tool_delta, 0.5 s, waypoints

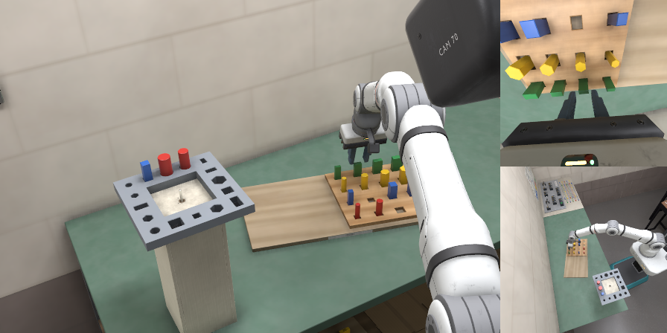R 225 877 1295, -5 95 31, -99 0 -16, 29. Camera 1738, -4 56 83, 100 7 0

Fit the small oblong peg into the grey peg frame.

R508501523501500503500
